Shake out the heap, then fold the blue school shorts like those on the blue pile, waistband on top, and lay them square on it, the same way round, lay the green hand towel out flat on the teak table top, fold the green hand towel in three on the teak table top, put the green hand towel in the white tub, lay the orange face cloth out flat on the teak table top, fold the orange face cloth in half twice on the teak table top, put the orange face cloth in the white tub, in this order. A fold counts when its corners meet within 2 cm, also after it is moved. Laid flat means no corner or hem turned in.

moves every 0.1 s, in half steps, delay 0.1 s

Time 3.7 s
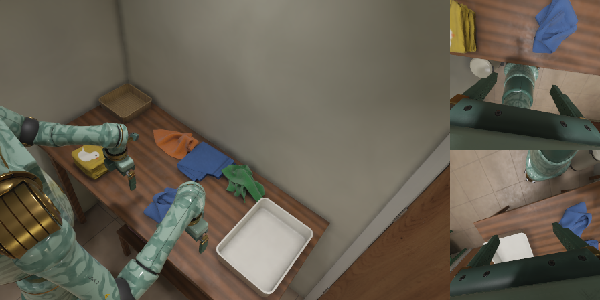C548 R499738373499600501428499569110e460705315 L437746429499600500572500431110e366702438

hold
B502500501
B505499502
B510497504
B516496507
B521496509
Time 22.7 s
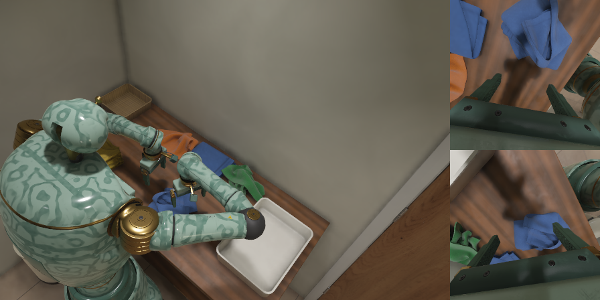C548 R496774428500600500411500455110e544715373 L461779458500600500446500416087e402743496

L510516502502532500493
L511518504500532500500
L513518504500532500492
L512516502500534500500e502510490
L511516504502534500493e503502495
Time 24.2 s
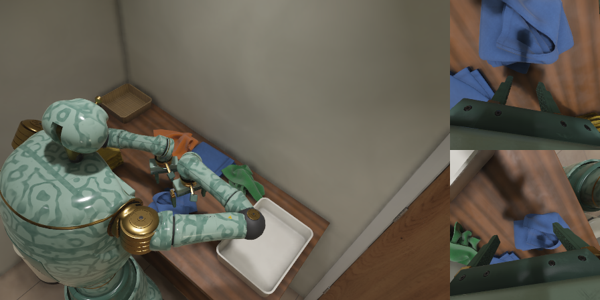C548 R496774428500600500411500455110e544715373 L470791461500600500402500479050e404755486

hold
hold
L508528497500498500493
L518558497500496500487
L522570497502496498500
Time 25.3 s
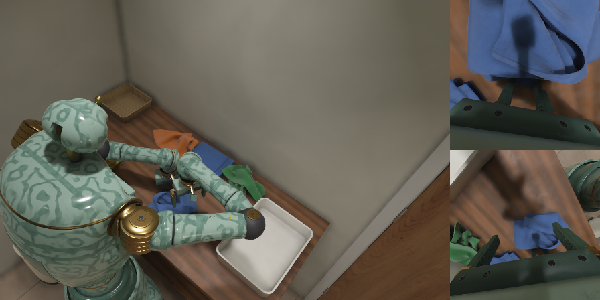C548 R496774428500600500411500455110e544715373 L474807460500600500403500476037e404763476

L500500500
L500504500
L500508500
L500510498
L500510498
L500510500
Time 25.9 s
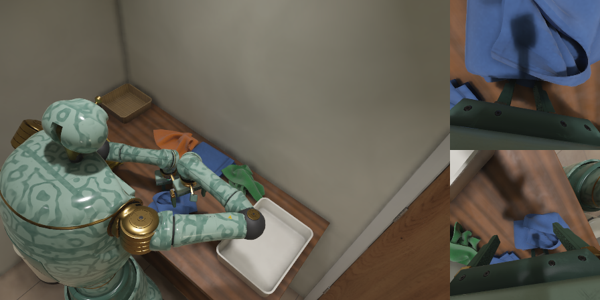C548 R496774428500600500411500455110e544715373 L474809460500600500403500476037e404764475

L500510500
L500512500
L500500500
hold
hold
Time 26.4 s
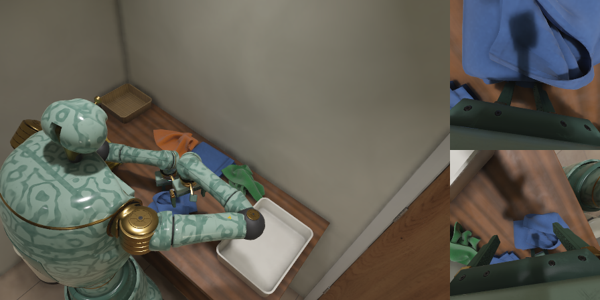C548 R496774428500600500411500455110e544715373 L474809460500600500403500476037e404764475

hold
hold
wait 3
L500502500
L500504500
L500504500500500500490
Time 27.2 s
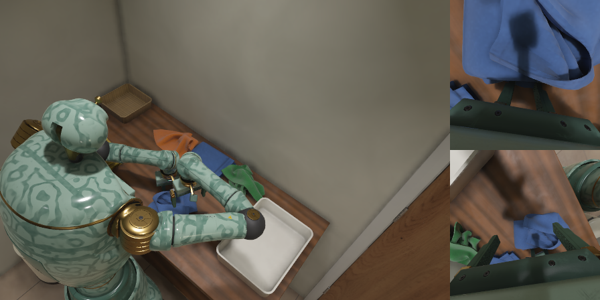C548 R496774428500600500411500455110e544715373 L474810460500600500403500476037e404764475

L500504500500500500490
hold
hold
L498504500500500500493
hold
L500502500
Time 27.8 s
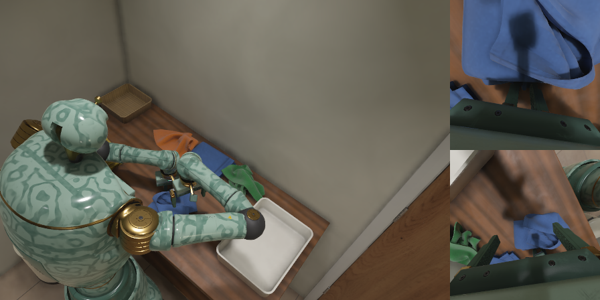C548 R496774428500600500411500455110e544715373 L474810460500600500403500476021e404764475

hold
L500504500502500498493
hold
hold
hold
L498504500500500500493
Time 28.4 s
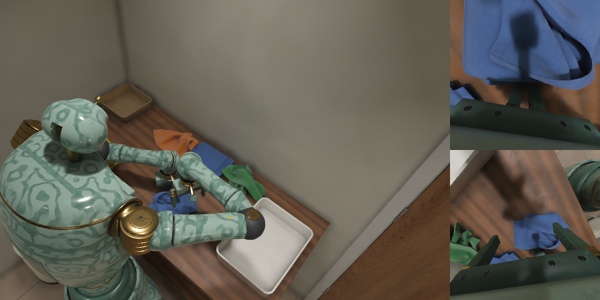C548 R496774428500600500411500455110e544715373 L474810460501600500403501476014e404764475

L498504500500500500493
hold
hold
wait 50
R506498497503498504500 L498486500
R513496494507496507500 L498470500
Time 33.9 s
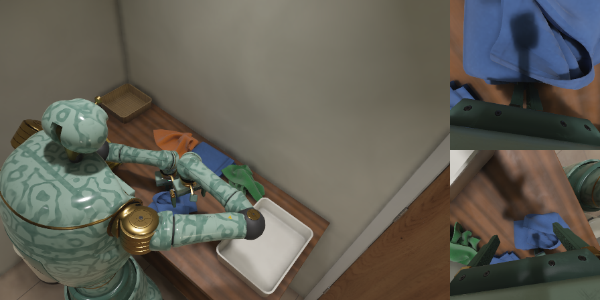C548 R496774428499600501411499455110e544715372 L474809460501600500403501476008e404764476

R519494489510496511500 L498458500
R520494487510496511500 L498452498500500502500
R521494489512494510500 L496448499
R523494489512494512500 L496446501
R523494489512494512500 L498444500498498500500
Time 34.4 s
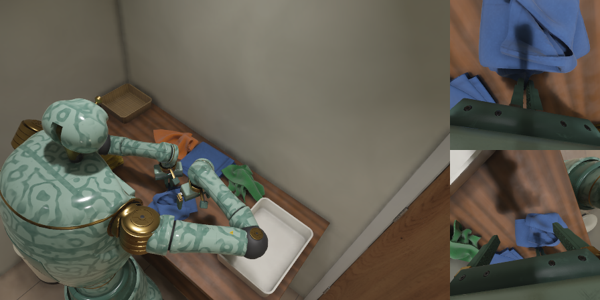C548 R502772425488599511413495450110e544717356 L473796460500600501403500476008e406757482

R523492489512494514500 L498440498e514462528
R521492489514494514500 L500436498499502494500e508468525
R521490489514494514500 L501432496500506486500e500472524
R517490491515492516500 L501428496499506482500e496474525
R517490491515492518500 L501426496497506480500
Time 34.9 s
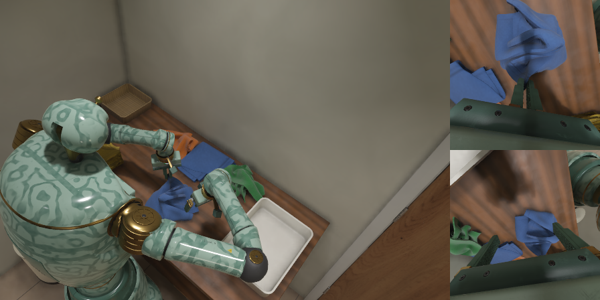C548 R507770422473594522418490444110e542716340 L474778459509600500403509478008e407748489

R513490494515492518500 L501426496497506480500
R510488497517492518500 L501422496497506480500
R508488499519492517500 L501420494499506480500e499472518
R506488501520494515500 L501420494499506480500e500474514
R504488501520494515500 L501422494499506478500e500474516
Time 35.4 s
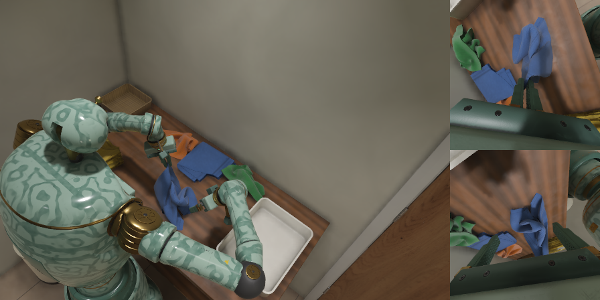C548 R510767422457583535424487436110e539714330 L474756458528596497405527484008e407740495

R503486504520494515500 L501420496499506478500e500474516
R503486504520494515500 L501422496499506478500
R502486502520494515500 L503422495498506476500
R502486502520496515500 L503424495500506476500
R503484504520496515500 L505424495500506476500e509484503
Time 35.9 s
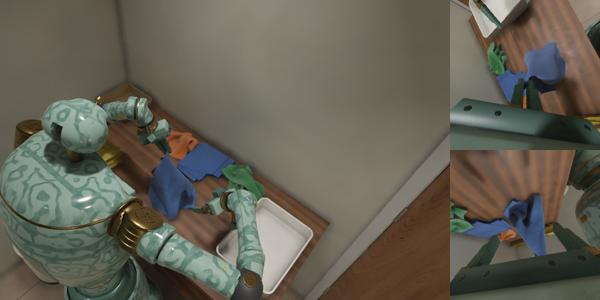C548 R511763422444568547429490430110e537713325 L475735457549587494413548488008e407733498

R503484504520494515500 L505426495500506476500e512490498
R502486502520494515500 L505428495502506475500
R500488502518496513500 L505432495502506475500
R500486502518496513500 L505434495501506478500
R500486502518496513500 L505436495501504478500e515492494
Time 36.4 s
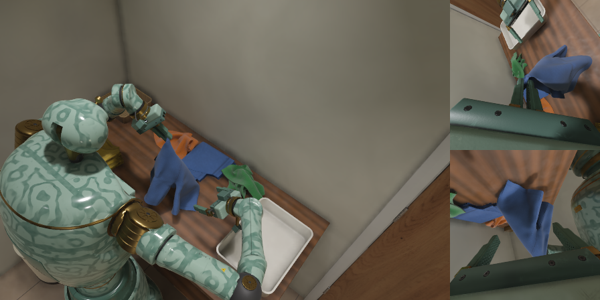C548 R512759423433550555433494426110e536713324 L477716456566574491425566493008e410729498

R500486502516496512500e498516500 L505442495501504478500e519498489
R498490502514496510500e494534499 L503452495501504482500e515498492
R498492502511496508500e489546496 L504460497502504486500
R498492500509496509500e487548496 L504462497502502488500
R498490500509496509500e486552498 L503460495500502486500
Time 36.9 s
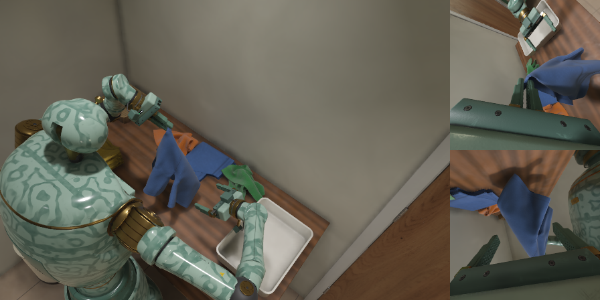C548 R512756424427536558437497423110e534722323 L478703455577563490437577497008e414727497

R500490502511498508500e482556499 L503458495500504484500
R502492502511498508500e482552499 L504458497502504486500
R500492500509498507500e484542500 L501464496502502488500
R500494500507500505500 L502480498501502492500
R498498500502500502500
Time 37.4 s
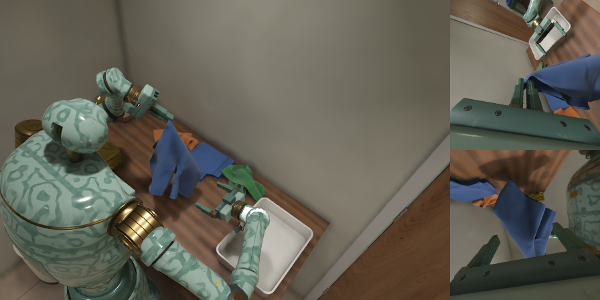C548 R513754424424526560438500421110e530734323 L479694454583554488446584499008e417726495

L498498500
hold
hold
hold
R500498498
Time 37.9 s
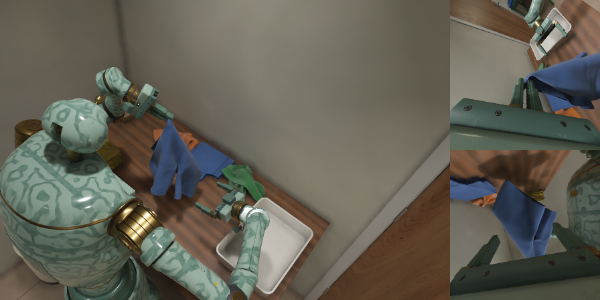C548 R512754424424526560438500421110e530734323 L479694454584554488446584499008e417726495

hold
hold
hold
hold
hold
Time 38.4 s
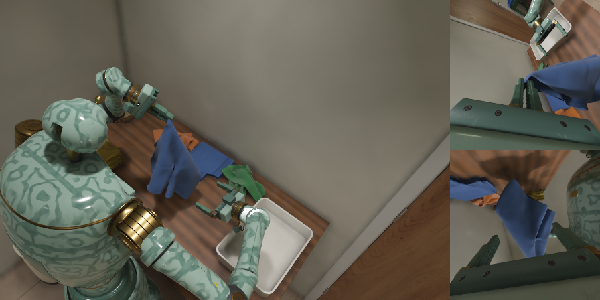C548 R513754424424526560438500421110e530734323 L479694455584554488446584499008e417726495

hold
hold
hold
hold
hold
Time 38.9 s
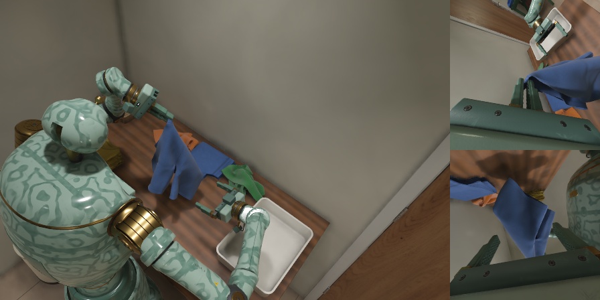C548 R513754424424526560438500421110e530734323 L479694455584554488446584499008e417726495

hold
hold
hold
hold
hold
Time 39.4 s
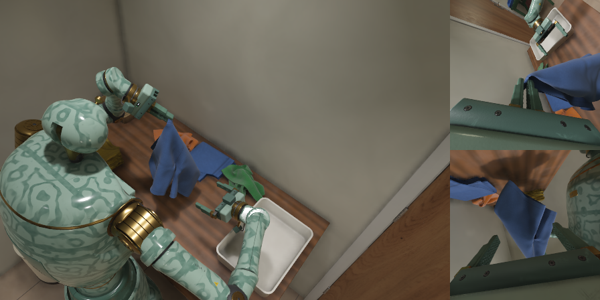C548 R513754424424526560438500421110e530734323 L479694455584554488446584499008e417726495

hold
hold
hold
hold
hold
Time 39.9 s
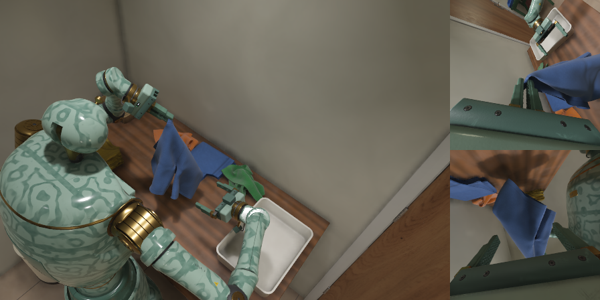C548 R513754424424526560438500421110e530734323 L479694455584554488446584499008e417726495

hold
hold
hold
hold
hold
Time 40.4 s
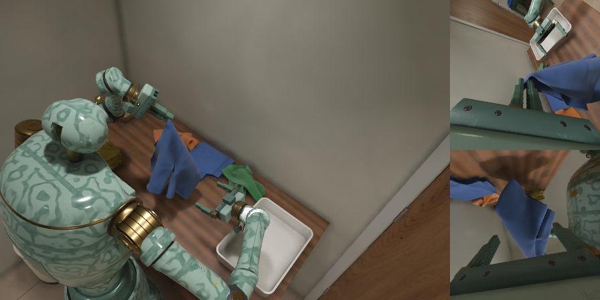C548 R513754424424526560438500421110e530734323 L479694455584554488446584499008e417726495

hold
hold
hold
hold
hold
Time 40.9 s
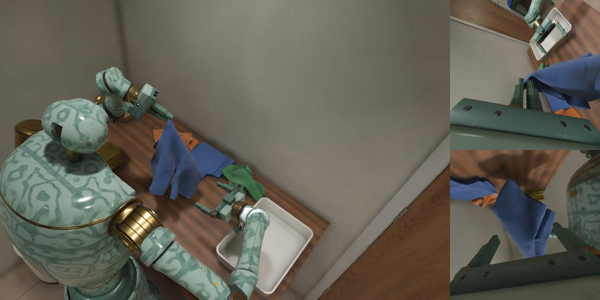C548 R513754424424526560438500421110e530734323 L479694455584554488446584499008e417726495

hold
hold
hold
hold
hold
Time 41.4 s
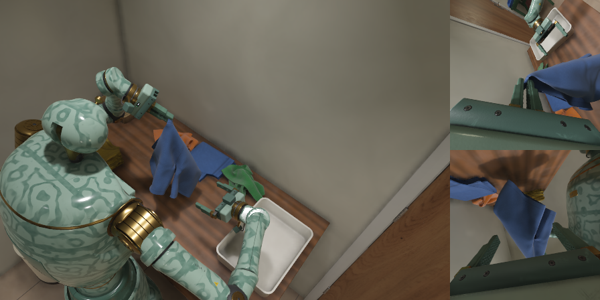C548 R513754424424526560438500421110e530734323 L479694455584554488446584499008e417726495

hold
hold
hold
hold
hold
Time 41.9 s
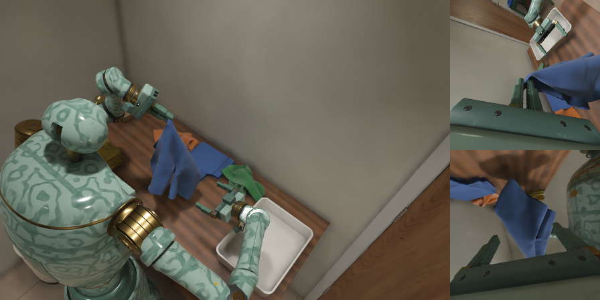C548 R513754424424526560438500421110e530734323 L479694455584554488446584499008e417726495

hold
hold
hold
hold
hold
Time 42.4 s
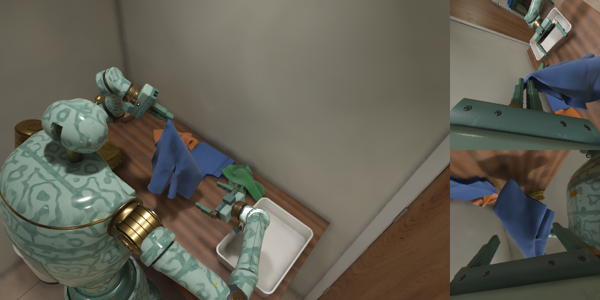C548 R513754424424526560438500421110e530734323 L479694455584554488446584499008e417726495

hold
hold
hold
hold
hold
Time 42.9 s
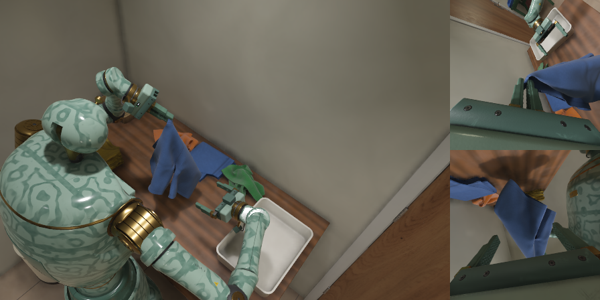C548 R513754424424526560438500421110e530734323 L479694455584554488446584499008e417726495

hold
hold
hold
hold
hold
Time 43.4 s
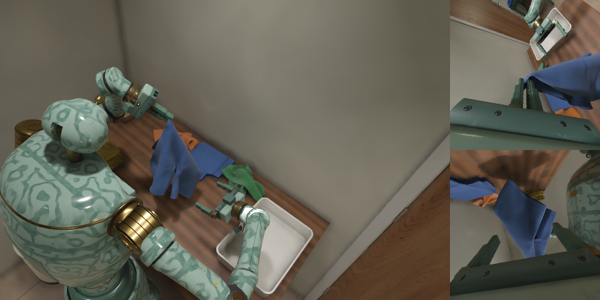C548 R513754424424526560438500421110e530734323 L479694455584554488446584499008e417726495

hold
hold
hold
hold
hold
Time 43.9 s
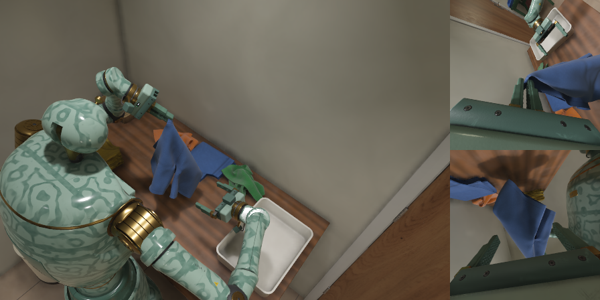C548 R513754424424526560438500421110e530734323 L479694455584554488446584499008e417726495

hold
hold
hold
hold
hold
